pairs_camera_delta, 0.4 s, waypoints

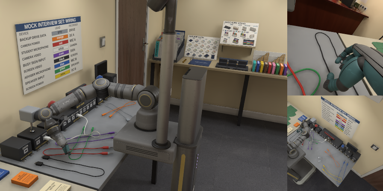R -365 279 1333, 27 83 49, 47 34 -82, 17, tips 14 19 91, 14 60 92, 6 37 62. Base. Camera 806, 4 -93 -36

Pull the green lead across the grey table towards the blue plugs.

position x=+19 y=+6 z=+16 rotation rx=+0.1 ry=-2.0 rz=-0.6 grip=-6 thumb thumb_x=+0 thumb_y=+3 thumb_z=-1 index index_x=+0 index_y=-4 index_z=-1 middle middle_x=+0 middle_y=+0 middle_z=-1 | base forward=+0 left=+0 turn_left=+0.0
